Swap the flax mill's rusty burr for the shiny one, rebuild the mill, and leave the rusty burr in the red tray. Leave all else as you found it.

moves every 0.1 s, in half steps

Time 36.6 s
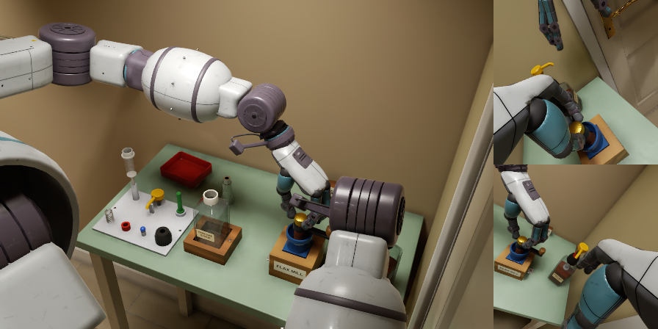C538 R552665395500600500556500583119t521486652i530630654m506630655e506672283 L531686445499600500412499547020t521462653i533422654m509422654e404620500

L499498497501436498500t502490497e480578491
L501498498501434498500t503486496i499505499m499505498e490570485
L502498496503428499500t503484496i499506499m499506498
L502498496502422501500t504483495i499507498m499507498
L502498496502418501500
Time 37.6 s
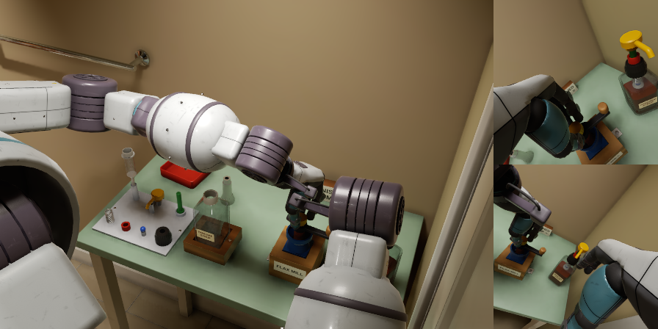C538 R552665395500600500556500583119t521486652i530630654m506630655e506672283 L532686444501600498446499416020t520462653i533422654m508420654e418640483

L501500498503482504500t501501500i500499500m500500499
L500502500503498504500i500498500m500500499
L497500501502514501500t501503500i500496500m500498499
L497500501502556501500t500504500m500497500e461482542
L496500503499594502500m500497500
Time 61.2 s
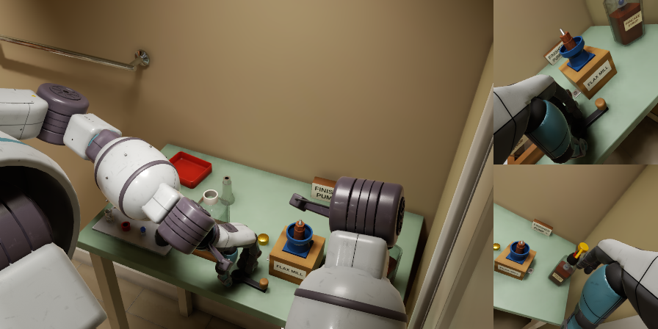C538 R552665395500600500556500583119t521486652i530630654m506630655e506672283 L497719435500600500435500424040t521472653i534412655m509412654e394653492

L500432500500498500500t500504500i500496500m501495500e509470512
L500410500500496500500t500506500i500493500m500494500e516460513
L502398501500494500500t500510500i500490500m500491500e518456512
L502398501499492502500t500511500i500489500m500489500e522458510
L508396502499492502500t500512500i500489500m500489500e528458507
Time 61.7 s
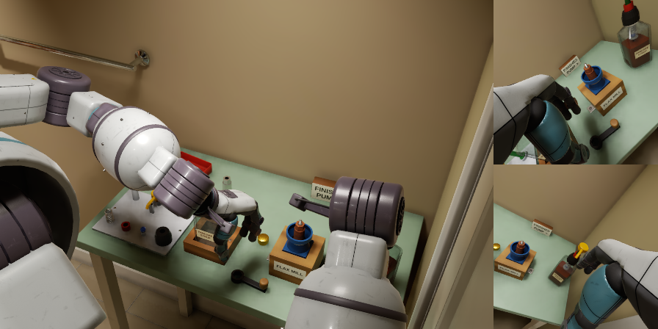C538 R552665395500600500556500583119t521486652i530630654m506630655e506672283 L497694435500600499439500421063t521484653i534400655m509400655e397643496

L518400505502492501500m500492500e533458502
L543416513502492501500e543458492
L572440519499492502500e553464483
L590468523499492502500e557474475
L600490526500492500500e559482468
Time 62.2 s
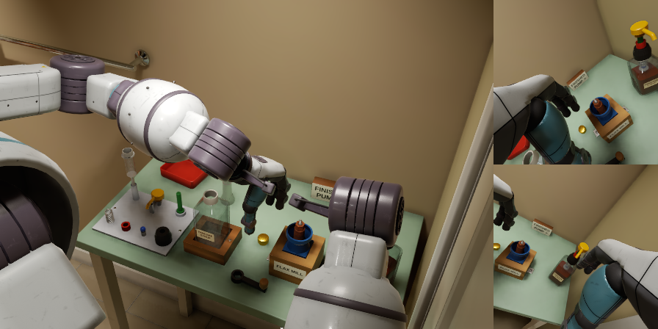C538 R552665395500600500556500583119t521486652i530630654m506630655e506672283 L514678439499600499445499416075t521490653i534394655m509394655e409633493

L599496527501492498500e555484466
L589502524501494498500e551488466
L566508518502496496500e537492475
L542514512502496496500e524486486
L517512507e511486497
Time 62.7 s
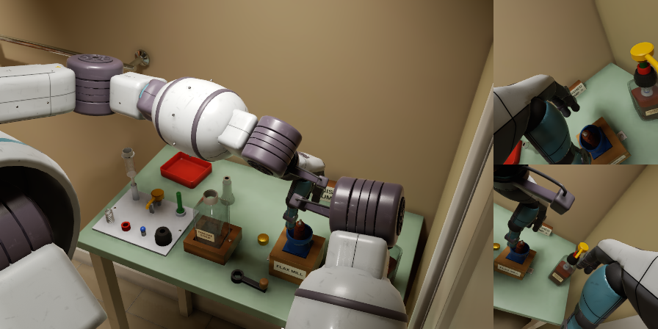C538 R552665395500600500556500583119t521486652i530630654m506630655e506672283 L532679444499600500450499414075t521490653i534394655m509394655e421629485

hold
L499502502
hold
L500504500t500496500i500502500m500502500
L501522498i499501500m500501500
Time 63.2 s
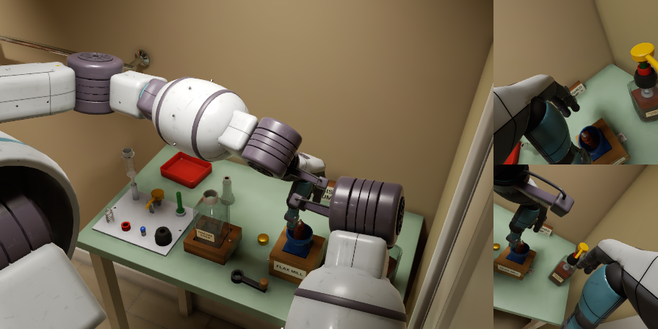C538 R552665395500600500556500583119t521486652i530630654m506630655e506672283 L532680444500600500450500414073t521488653i534395655m509395655e421629485

L501542498t501489500i499504500m500504500
L501556498t500499500i500502500m500503500
L500562500t500495500i500503500m500503500e496526491
L500558500t500504500i500501500m500501500e495522493
L500546500
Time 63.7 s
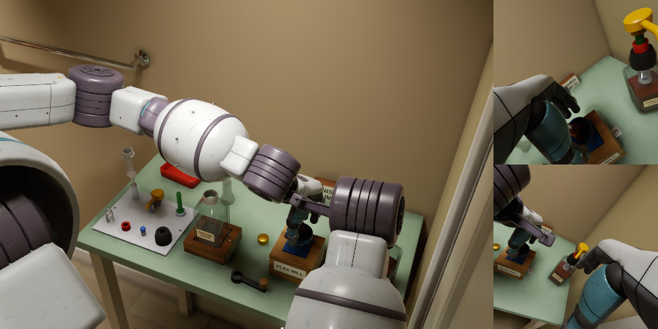C538 R552665395500600500556500583119t521486652i530630654m506630655e506672283 L532695444500600500450500414065t521484653i533398655m509398655e420635483

L498526499
hold
hold
Lt500498500i500502500m500502500
Lt500495500i500505500m500505500
Lt500491500i500508500m500509500
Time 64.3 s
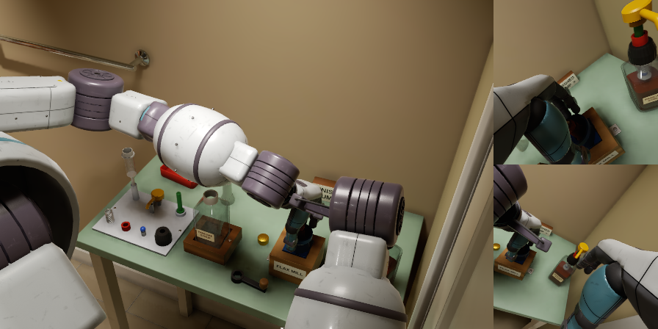C538 R552665395500600500556500583119t521486652i530630654m506630655e506672283 L532697444500600500450500414064t521484653i533400655m509400655e420637483

Lt500489500i500510500m500511500
Lt500496500i500505500m500501500
Lt500501500i500501500m500501500
Lt500491499i500504499m500506498
Lt501481497i499509498m500511497
Lt502474495i499512498m499514496
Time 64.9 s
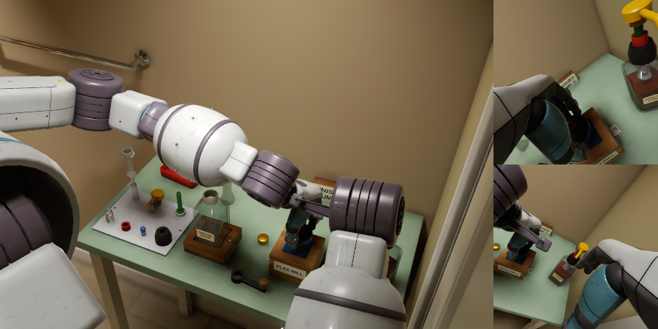C538 R552665395500600500556500583119t521486652i530630654m506630655e506672283 L532697444500600500450500414051t521478653i534408654m509406654e420637483

hold
Lt502474494i499513498m499515496
hold
hold
L500480500
L500458500
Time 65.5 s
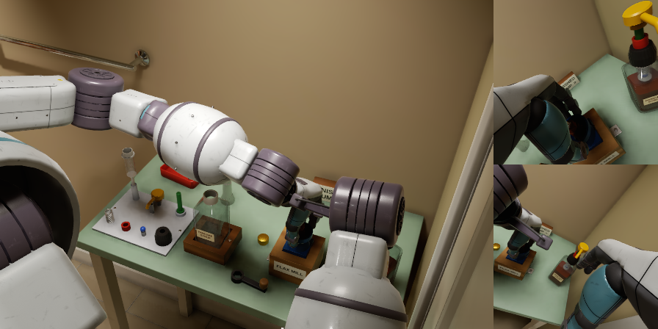C538 R552665395500600500556500583119t521486652i530630654m506630655e506672283 L532694444501600500450500414050t522477653i534408655m508406654e420637483

L501434498e509466509
L500422500e510458510
L502414501e510456510
L502416505e511438513
L510428524e508424518
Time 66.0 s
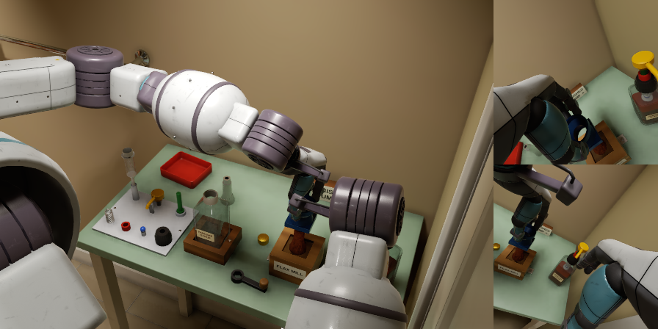C538 R552665395500600500556500583119t521486652i530630654m506630655e506672283 L533673445501600500450500414050t522477653i534408655m508406654e422625486

L520442550e500436516
L530472574e495468513
L536494588e492486510
L538516592e494500506
L537528587e494520499
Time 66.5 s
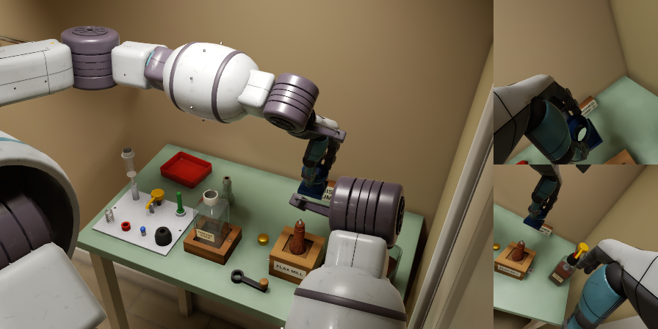C538 R552665395500600500556500583119t521486652i530630654m506630655e506672283 L542670466500600500450499414050t522477653i534408655m508406654e421616489

L526560565
L518584542
L509598521
L503602506e496550486
L499604497e497548485
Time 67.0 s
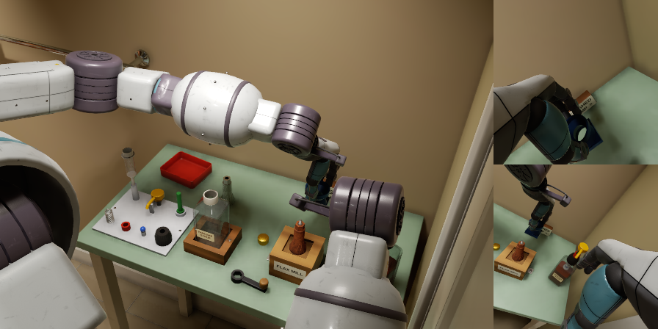C538 R552665395500600500556500583119t521486652i530630654m506630655e506672283 L545694474500600499450499414050t522477653i534408655m508406654e421628486

L497598496e498548483
L499582497e500542484
L499562497e501530487
L498544499
L499528502
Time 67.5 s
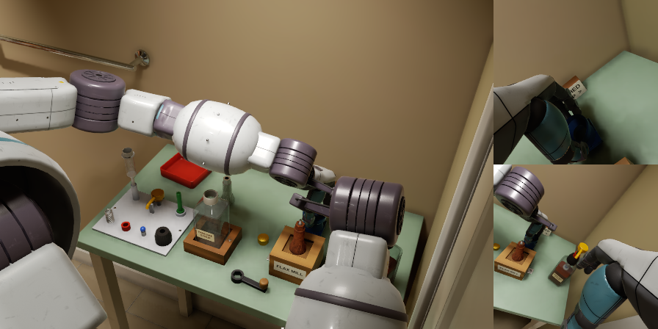C538 R552665395500600500556500583119t521486652i530630654m506630655e506672283 L545712474500600500450500414050t522477653i534408655m508406654e421638482

L500514500
hold
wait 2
Lt500487498i499507499m500507499
Lt499500500i500501500m500501500
Lt500501500i500499500m500499500
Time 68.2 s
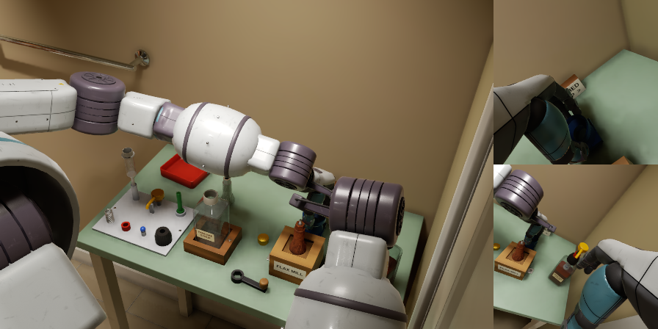C538 R552665395500600500556500583119t521486652i530630654m506630655e506672283 L545712474500600500450500414052t521479653i534408655m508406655e420639482

hold
L500502500t501500500i500499500m500499500
Li500499500m500499500
Lt500504500i500494500m500495500
Lt500508500i500490500m500491500
Lt500507500i500492500m500494500
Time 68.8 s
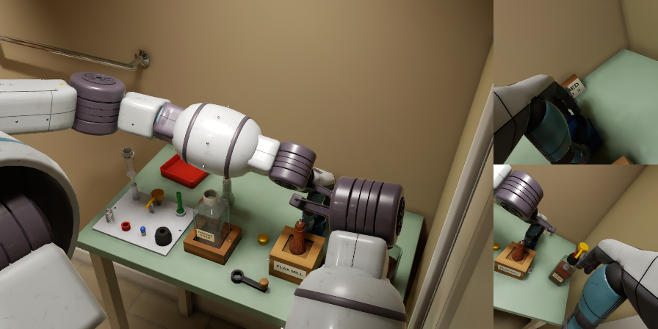C538 R552665395500600500556500583119t521486652i530630654m506630655e506672283 L545713474500600500450500414063t522483653i534401655m508400655e420639482

Lt500503500i500497500
hold
hold
L500490500t500495500i499503500m501504500
L500470500t500491500i499507500m501507500
L499446502t500489500i500510500m500510500
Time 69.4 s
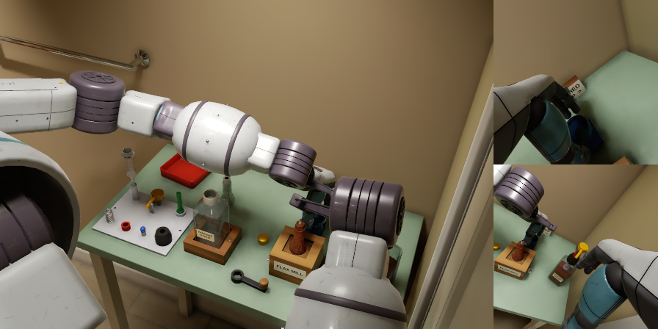C538 R552665395500600500556500583119t521486652i530630654m506630655e506672283 L545710474501600500450500414062t522483653i533401655m509400655e420638482

L499422502t500496500i500506500m500506500e501460519
L498408499t500495499m500503499e503450520
L500400496t500502500i500501500m500501500e504448518
L493406480t500498500i500504500m500504500e503456515
L483418456i500502500m500501500e501464510
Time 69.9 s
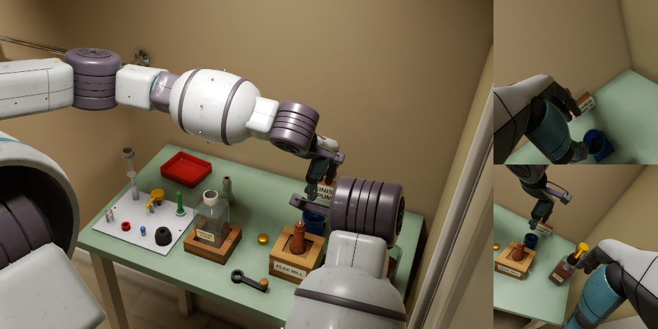C538 R552665395500600500556500583119t521486652i530630654m506630655e506672283 L544686472501600500450500414049t522477653i534408655m509408654e420626487

L474438435t500488499i499506499m500505499e502478505
L466466417t499500500i500501500m500501500e505494498
L461492410t499500500i500501500e506508494
L463498411m500500501e510510490
L470504426e511510488
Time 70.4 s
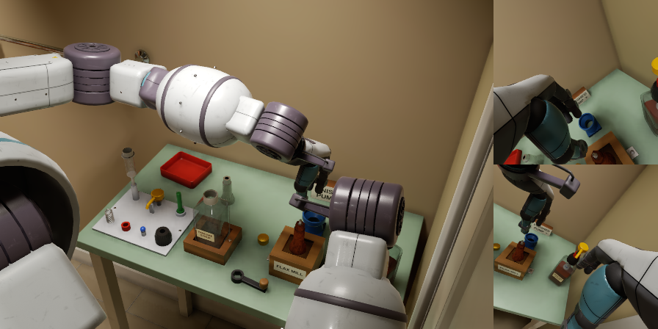C538 R552665395500600500556500583119t521486652i530630654m506630655e506672283 L535677451501600500450501414043t521473653i533411655m509410655e421624487

L480516450
L490514472
hold
hold
hold
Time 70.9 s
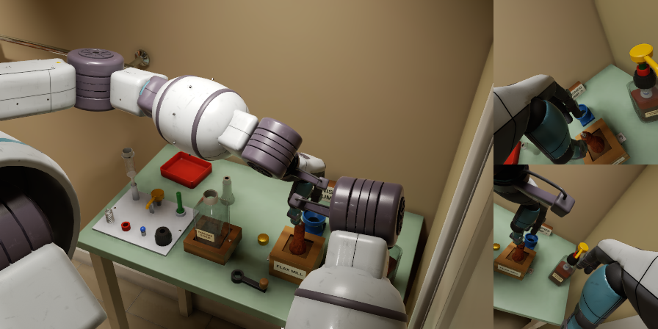C538 R552665395500600500556500583119t521486652i530630654m506630655e506672283 L532679444500600500450500414042t521474653i533411655m509411655e422627486

hold
L498520499t500497500i500503500m500504499
L498542499t500495500i500504500
L498558499t500498500i500501500m500502499
L500560500t501491499i500504499m500504499e495524493
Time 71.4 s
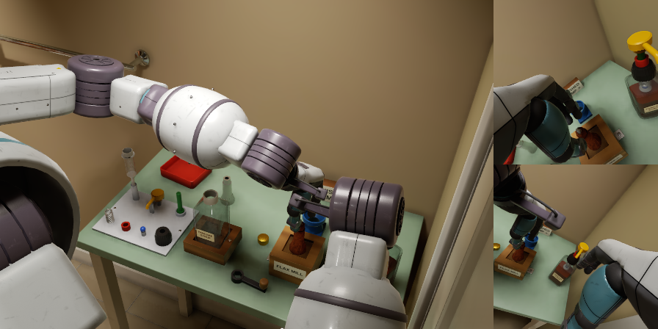C538 R552665395500600500556500583119t521486652i530630654m506630655e506672283 L532687444500600500450500414036t521470653i533414655m509414654e421631485

L498556499t500499500i500501500m500501500e497520494
L500542500t500495499i500503500m500502500
L498526499t501489498i499507499m500505499
L500506500t500502501i500500501m500499501
Li501498500m500498501
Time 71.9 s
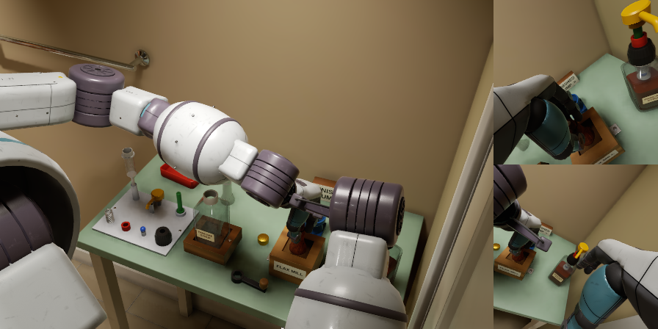C538 R552665395500600500556500583119t521486652i530630654m506630655e506672283 L532696444500600500450500414022t522461652i533420654m509418653e421635484

Lt499505501i501499500m500499501
Lt500497500i500505500m500505500
Lt500492500i500509500m500509500
Lt500490500i500510500m500510500
Lt500496499i500500499m500501499
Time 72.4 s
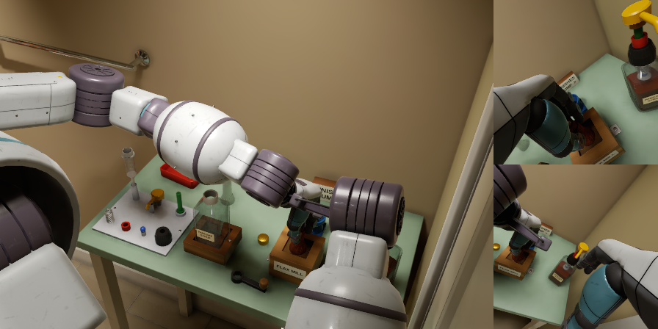C538 R552665395500600500556500583119t521486652i530630654m506630655e506672283 L532696444500600500450500414017t522460653i534424655m509422655e420635484

Lt501490496i499501498m499504497
Lt502481493i498505497m499508495
Lt501487496i499505499m499507497
Li499507498m500508497
hold
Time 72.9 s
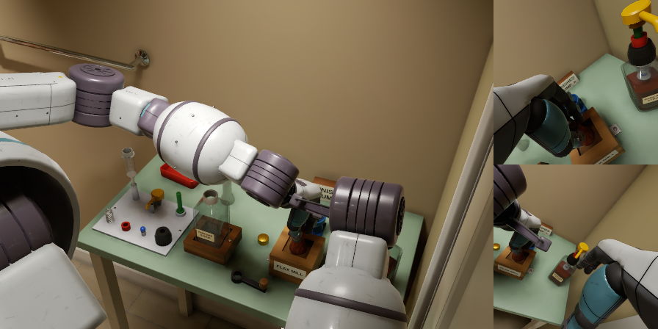C538 R552665395500600500556500583119t521486652i530630654m506630655e506672283 L532696444500600500450500414014t522457652i533424654m508422654e420635484

Lt500488496
Lt500487496
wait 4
L501498498
hold
hold
L498476499
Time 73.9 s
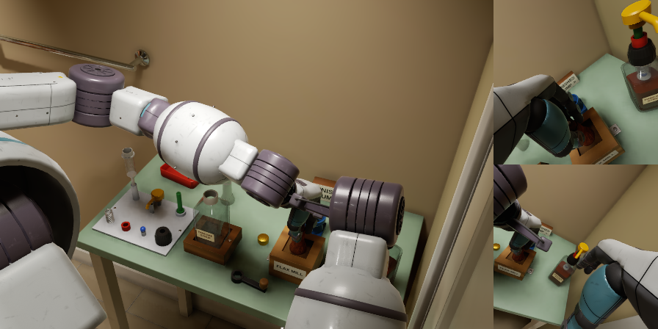C538 R552665395500600500556500583119t521486652i530630654m506630655e506672283 L532696444500600500450500414014t522458652i533424653m509422654e421635483

L500452500
L501428498t500485495i499507498m500509497e507462508
L500416500t499486496e509454509
L500406500t500485495e509452509
L496414503t500482494i499508498m499510496e507436516
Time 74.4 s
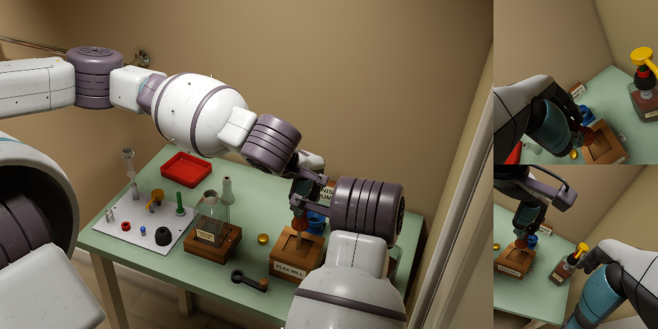C538 R552665395500600500556500583119t521486652i530630654m506630655e506672283 L532675444501600500450500414014t522458652i533425653m509422654e422626486

L481432522t501480493i499509497m499512495e489428533
L460456547e461450545
L441492566t501479493i498510497e435486551
L431516576m500512495e420504554
L428528581e412512552
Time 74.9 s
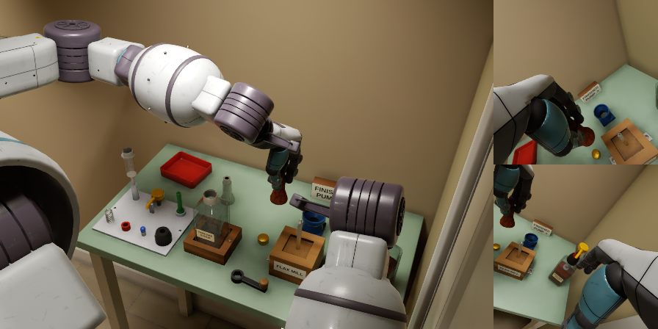C538 R552665395500600500556500583119t521486652i530630654m506630655e506672283 L519670459501600500450500414013t522457652i534425654m509422654e410616498

L429530579e411512549
L430528578e410508544
L428530577e408508538
L430526578e405520532
L428528577499500502500
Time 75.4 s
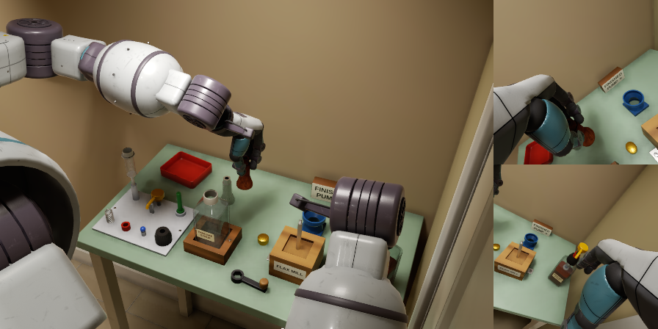C538 R552665395500600500556500583119t521486652i530630654m506630655e506672283 L500679480500600500449500414013t522457652i534426654m509422654e384620509

L428530577
L430526578
L430528578e406502517
L430528578e408496513
L430528578e410496510
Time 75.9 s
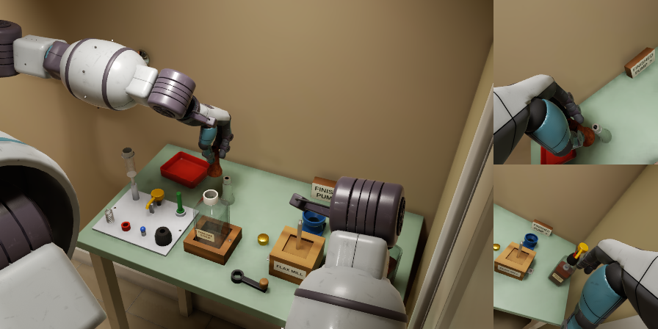C538 R552665395500600500556500583119t521486652i530630654m506630655e506672283 L481686502500600500449500414013t522457652i534426654m509422654e359622515

L428530577e410500505
L428528577e412498502
L430524578e416496499
L432526577e422496496
L437528568e430498494
